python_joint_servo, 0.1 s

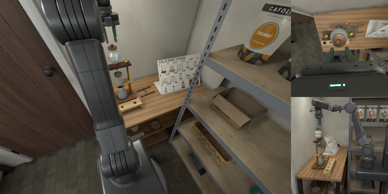R joints 9 31 44 0 105 -8, 583 -147 1216, 0 0 -100, 0 -100 0, 36. Torso joints 417. Base. Camera -95 -35 1458, 61 -29 -73, -43 -90 0
arm.servo_j([0.152, 0.536, 0.764, -0.003, 1.840, -0.148])
arm.gripper.move(0.036)
torso.move(0.417)
base.move(0.000, 0.000, 0.000)

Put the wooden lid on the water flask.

arm.servo_j([0.163, 0.436, 0.885, -0.003, 1.819, -0.159])
arm.gripper.move(0.070)
